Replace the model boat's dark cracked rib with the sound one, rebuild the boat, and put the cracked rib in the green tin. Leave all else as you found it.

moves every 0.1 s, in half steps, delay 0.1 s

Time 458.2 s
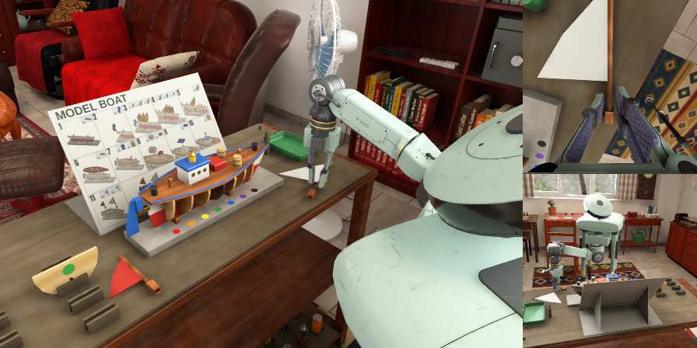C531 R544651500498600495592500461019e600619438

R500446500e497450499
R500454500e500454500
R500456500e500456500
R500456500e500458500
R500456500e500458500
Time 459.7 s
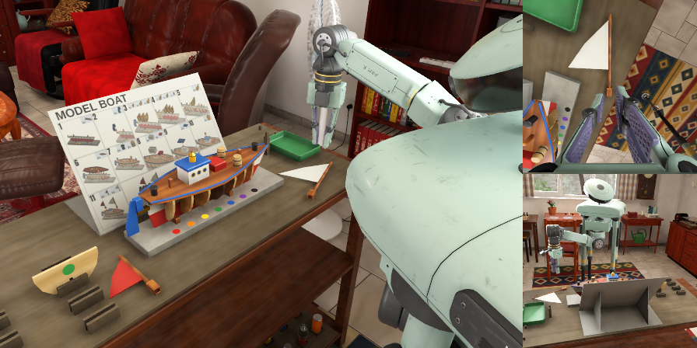C531 R544624500498600495592500461019e600591438

hold
R478496494500504500500
R454494486500508500533
R425490479502512499500
R404486472502518499500
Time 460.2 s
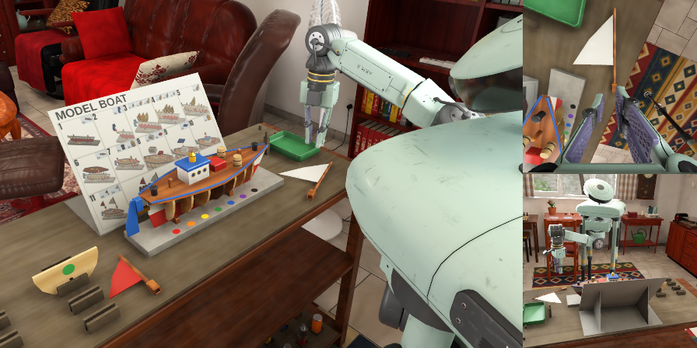C531 R537623498498600496591500458020e598591439

R394484467504520499500
R394484467504518499500
R390484467502518499500
R391484466502518499500
R391484466503520501500
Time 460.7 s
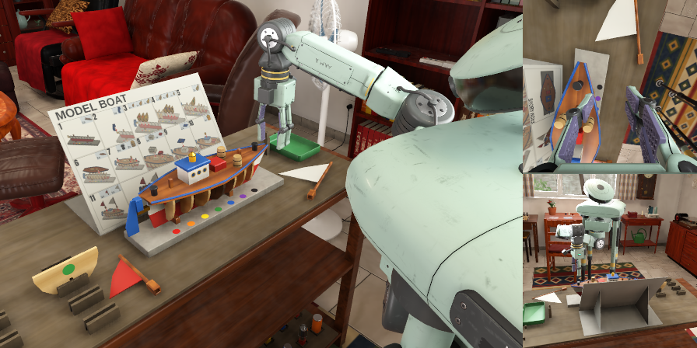C531 R508619490499600498582499443052e582586442

R393488465503518501500
R397500464502516499500
R405510463502514499500
R427516469
R455514479501504502500
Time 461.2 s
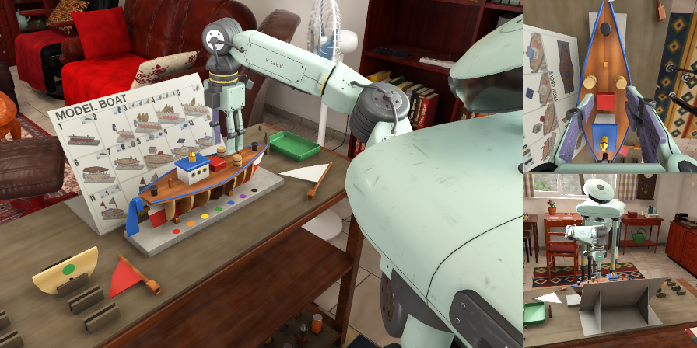C531 R480619479500600500572500431052e558583442

R477510490
hold
hold
hold
hold
R500514500
